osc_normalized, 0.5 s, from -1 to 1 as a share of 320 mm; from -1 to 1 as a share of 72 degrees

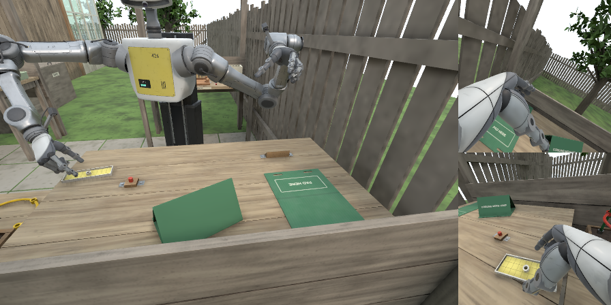R 584 -47 49, -37 50 -79, 83 55 -4, 50, tips 11 6 134, 16 96 136, 7 47 80, -10 44 72. L 323 586 356, 82 -33 -47, -43 -90 -11, 104, tips 9 10 133, 25 -112 135, 6 -113 135, -11 -113 131. Base. Camera 1035 645 471, -83 -24 -50, -28 96 1

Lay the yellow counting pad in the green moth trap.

[-0.034, 0.046, -0.087, -0.007, -0.008, 0.001, 0.38, 0.005, 0.028, 0.000, 0.003, -0.033, -0.001, 0.000, 0.000, -0.003, 0.000, 0.000, -0.005, 0.000, 0.000, 0.000, 0.000, 0.000, 0.000, -1.00, 0.000, 0.000, 0.000, 0.000, 0.000, 0.000, 0.000, 0.000, 0.000, 0.000, 0.000, 0.000, 0.000, 0.000, 0.000]
